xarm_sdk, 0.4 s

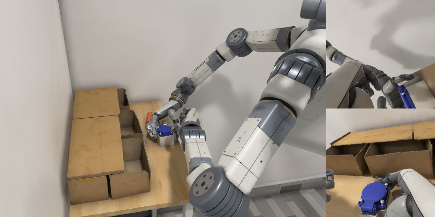R 445 34 25, -49 57 -66, 73 68 3, 61, tips 15 8 125, 24 83 126, 6 83 126, -10 41 59, -22 41 54. L 394 46 97, 88 -29 -36, 29 95 -5, 4, tips 17 -33 106, 18 -61 108, 7 -43 74, -10 -40 66, -21 -39 59. Camera -1 770 620, 46 -74 -49, -84 -54 2
right.set_servo_cartesian([445.2, 33.8, 25.3, 177.0, -48.7, 135.1])
right.set_gripper_position(536)
right.move_thumb(14.7, 7.7, 124.5)
right.move_index(24.1, 83.5, 125.6)
right.move_middle(5.9, 83.1, 125.6)
right.move_ring(-10.2, 41.3, 59.5)
right.move_little(-21.6, 40.7, 54.1)
left.set_servo_cartesian([393.9, 46.1, 97.2, -172.4, 68.4, 170.0])
left.set_gripper_position(34)
left.move_thumb(17.4, -33.1, 106.5)
left.move_index(18.0, -60.7, 108.2)
left.move_middle(6.6, -43.2, 73.8)
left.move_ring(-9.6, -40.0, 66.1)
left.move_little(-21.1, -39.3, 59.5)

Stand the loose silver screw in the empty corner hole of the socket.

right.set_servo_cartesian([448.6, 30.0, 31.4, 177.0, -48.7, 135.1])
right.set_gripper_position(833)
right.move_thumb(14.6, -7.6, 124.0)
right.move_index(24.3, 101.0, 125.1)
right.move_middle(5.9, 101.7, 125.6)
right.move_ring(-10.2, 40.3, 64.5)
right.move_little(-21.6, 40.7, 56.1)
left.set_servo_cartesian([367.8, 53.6, 118.1, -172.3, 68.4, 170.0])
left.set_gripper_position(33)
left.move_thumb(17.4, -32.3, 106.5)
left.move_index(18.0, -60.5, 108.1)
left.move_middle(6.5, -43.1, 73.9)
left.move_ring(-9.6, -40.2, 65.5)
left.move_little(-21.7, -39.2, 59.4)
